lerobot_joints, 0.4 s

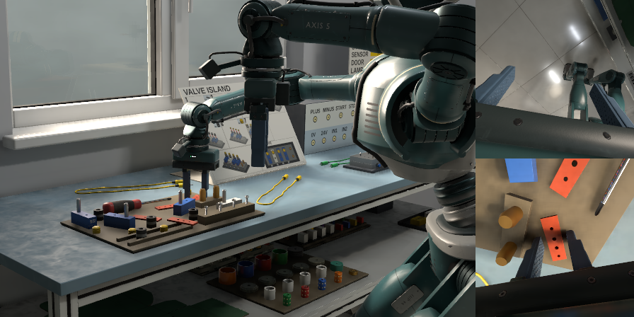R joints 86 39 -97 81 -92 79 -39, 535 -226 20, 0 0 -100, 99 -15 0, 34. L joints -5 116 21 114 120 -93 30, 348 370 259, 0 0 -100, 0 -100 0, 110. Torso joints 299. Base. Camera 300 1456 475, 7 -98 -21, -100 -8 1
{"right_j1.pos": 85.9, "right_j2.pos": 39.1, "right_j3.pos": -97.5, "right_j4.pos": 80.7, "right_j5.pos": -91.7, "right_j6.pos": 79.4, "right_j7.pos": -39.1, "right_grip.pos": 31, "left_j1.pos": -4.7, "left_j2.pos": 115.7, "left_j3.pos": 20.7, "left_j4.pos": 113.7, "left_j5.pos": 119.5, "left_j6.pos": -92.7, "left_j7.pos": 30.3, "left_grip.pos": 100, "t1.pos": 298.9, "forward.pos": 0.0, "left.pos": 0.0, "turn_left.pos": 0.0}

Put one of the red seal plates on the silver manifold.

{"right_j1.pos": 86.0, "right_j2.pos": 39.1, "right_j3.pos": -97.5, "right_j4.pos": 80.8, "right_j5.pos": -91.6, "right_j6.pos": 79.5, "right_j7.pos": -39.1, "right_grip.pos": 0, "left_j1.pos": -4.7, "left_j2.pos": 115.7, "left_j3.pos": 20.7, "left_j4.pos": 113.7, "left_j5.pos": 119.5, "left_j6.pos": -92.7, "left_j7.pos": 30.3, "left_grip.pos": 100, "t1.pos": 298.9, "forward.pos": -0.2, "left.pos": -0.2, "turn_left.pos": 0.0}
